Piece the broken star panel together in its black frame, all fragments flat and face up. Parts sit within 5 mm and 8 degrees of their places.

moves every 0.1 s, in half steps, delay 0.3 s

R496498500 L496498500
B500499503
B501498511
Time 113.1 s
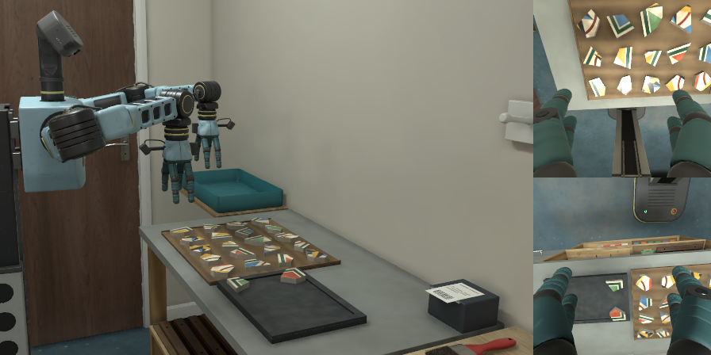C513 R446591605500600500463500593112t519434631i519566631m481566631r481434631e405546541 L454591711500600500537500407112t519566631i519434631m481434631r481566631e390547752

B502496522
L498500502 B503494534
B504492544
B505491554
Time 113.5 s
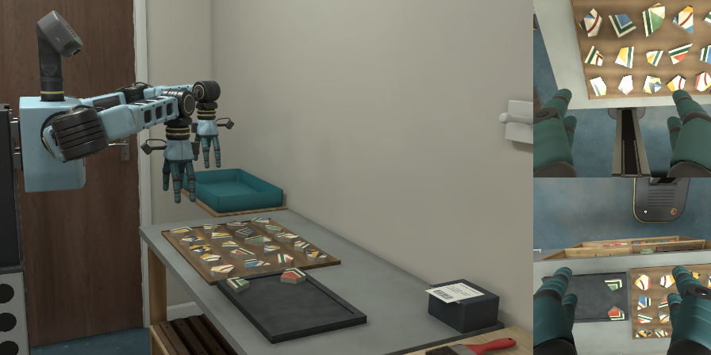C513 R447591606500600500462500592112t519434631i519566631m481566631r481434631e406546542 L453591713500600500539500408112t519566631i519434631m481434631r481566631e389547753

B505489562
B506488570
B506487576
B507486580
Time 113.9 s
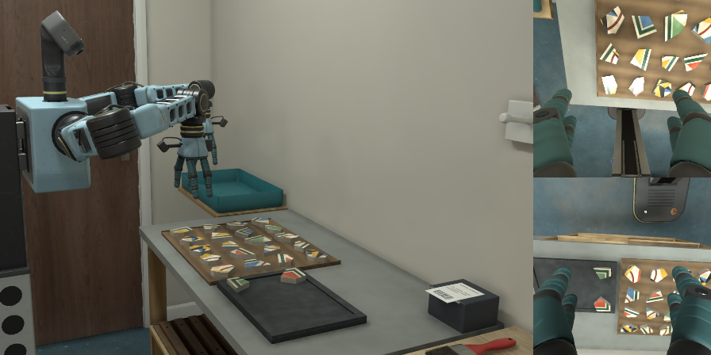C513 R455591619500600500450500586112t519434631i519566631m481566631r481434631e422546548 L447591725500600500551500414112t519566631i519434631m481434631r481566631e379547756

B507485582
B508485583
R498500498 B508486583
B508486580
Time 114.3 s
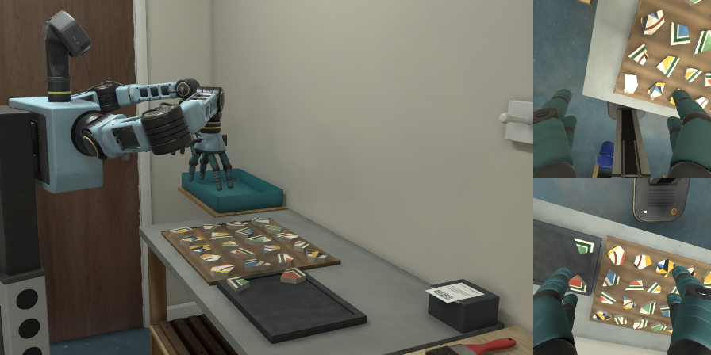C513 R464591641500600500432500573112t519434631i519566631m481566631r481434631e446546564 L433591743500600500568500427112t519566631i519434631m481434631r481566631e361547758

B507487576
B506488571
B505489565
B505490556
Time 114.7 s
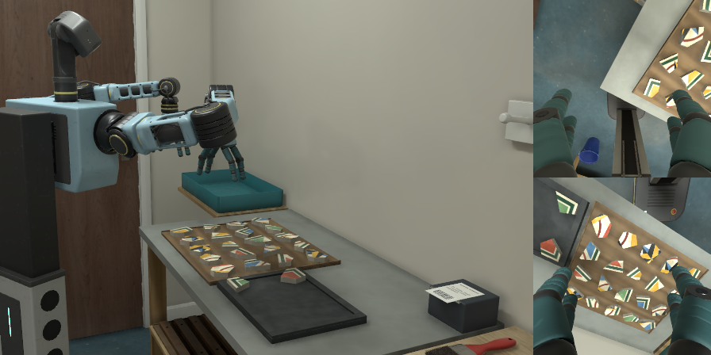C513 R469591666500600500417500555112t519434631i519566631m481566631r481434631e469546587 L415591758500600500584500445112t519566631i519434631m481434631r481566631e341547755

B504492546
B503494536
B502495525
B501497514
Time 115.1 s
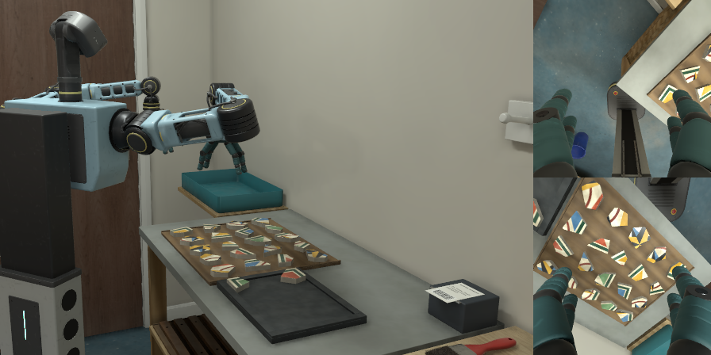C513 R468591685500600500408500540112t519434631i519566631m481566631r481434631e483546609 L398591766500600500592500461112t519566631i519434631m481434631r481566631e325547750

hold
hold
hold
hold
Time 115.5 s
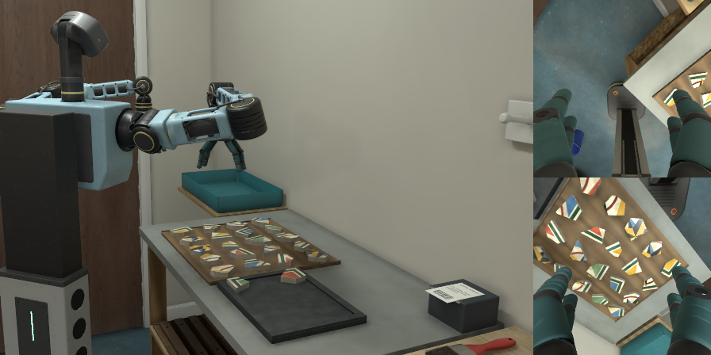C513 R467591692500600500406500534112t519434631i519566631m481566631r481434631e488546619 L392591768500600500594500467112t519566631i519434631m481434631r481566631e319547747

hold
R498498498 L498498498
R498488496e500492502 L498488498e502490500
R498472496e500474502 L496472498e502474500
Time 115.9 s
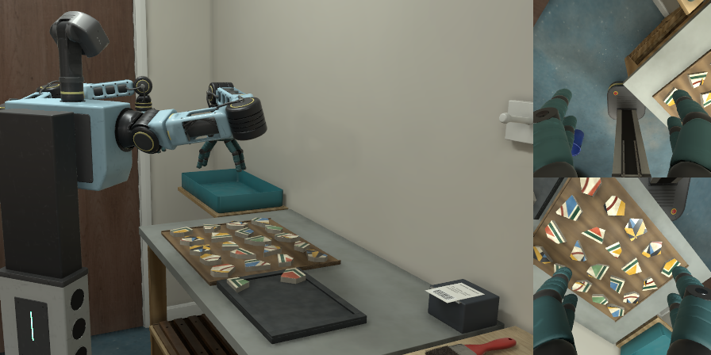C513 R467591692500600500406500534112t519434631i519566631m481566631r481434631e488546619 L392591768500600500594500467112t519566631i519434631m481434631r481566631e319547747

R498452496e502462502 L496452498e502458500
R498442496e502454504 L496442498e502448500
R498442498e502450504 L498444498e502444500
R498456498e500450502 L498456498e502452500
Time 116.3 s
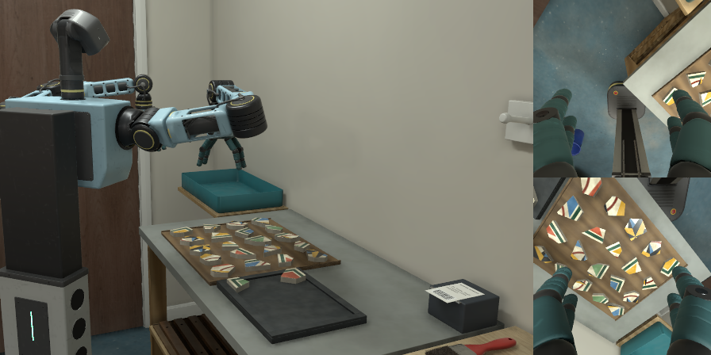C513 R467588692500600500406500534112t519434631i519566631m481566631r481434631e488545619 L392589768500600500594500467112t519566631i519434631m481434631r481566631e319545747

R498474498 L498474498
hold
hold
hold
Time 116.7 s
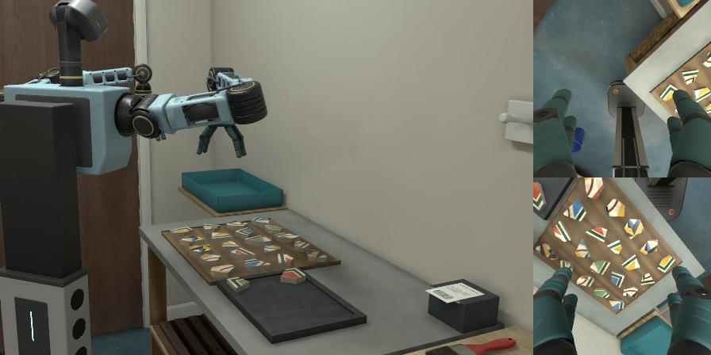C513 R467580692500600500406500534112t519434631i519566631m481566631r481434631e488536619 L392580768500600500594500467112t519566631i519434631m481434631r481566631e319536747

R498498498
R501502508504494502500
R509512525508484503500e510528513
R522524548515472504500e513550527
R538540564519462506500e516574530
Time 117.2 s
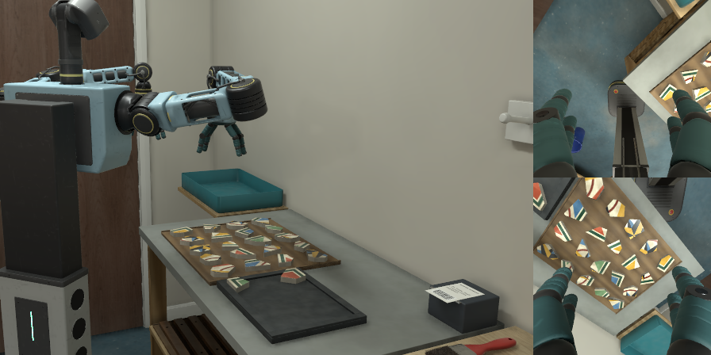C513 R467579692500600500406500534112t519434631i519566631m481566631r481434631e488534619 L392579768500600500594500467112t519566631i519434631m481434631r481566631e319535747

R555560572523458505500e509598529
R576584565527458505500e500618518
R600612543524464501500
R623642504520472498500
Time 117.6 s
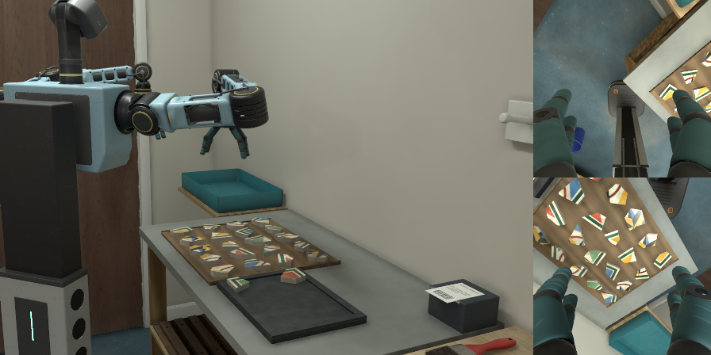C513 R470582699497600506402496521112t519434631i519566631m481566631r481434631e490541622 L392579768500600500594500467112t519566631i519434631m481434631r481566631e319535747

R639670451509480491500
R643686394498488486500e435612431
R632688341486494484500e426592420
R612672307476498485500e424568418
